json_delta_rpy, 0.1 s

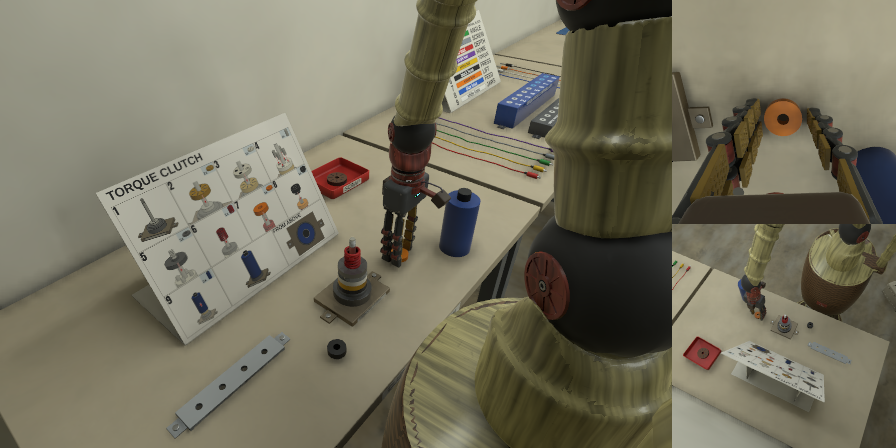R 412 -297 23, 1 0 -100, 0 -100 0, 49. Base. Camera 31 339 638, 53 -60 -60, -76 -65 -2

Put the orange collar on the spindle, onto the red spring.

{"arm": {"grip": 0.34}}
